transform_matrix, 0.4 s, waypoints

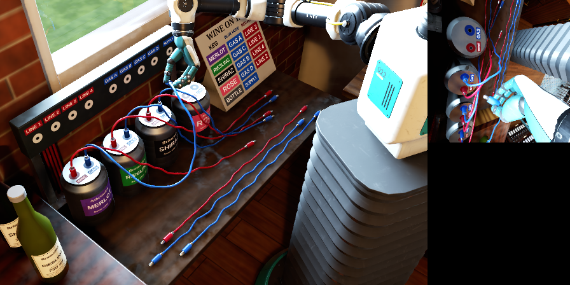R 437 -437 341, 73 28 -62, -68 33 -65, 9, tips 16 35 124, 22 60 126, 4 58 126, -13 54 122, -28 54 109. Base. Camera 710 596 1187, -26 -65 -72, -93 36 1
matrix: -0.024 -0.681 0.732 0.437 -0.903 0.329 0.276 -0.437 -0.429 -0.654 -0.623 0.341; gripper: 0.009; thumb: 0.016 0.035 0.124; index: 0.022 0.060 0.126; middle: 0.004 0.058 0.126; ring: -0.013 0.054 0.122; little: -0.028 0.054 0.109
base: 0.000 0.000 0.000

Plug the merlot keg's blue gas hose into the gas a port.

matrix: 0.227 -0.546 0.807 0.486 -0.928 0.132 0.350 -0.463 -0.297 -0.827 -0.477 0.320; gripper: 0.000; thumb: 0.018 0.062 0.113; index: 0.020 0.043 0.120; middle: 0.004 0.049 0.122; ring: -0.012 0.052 0.122
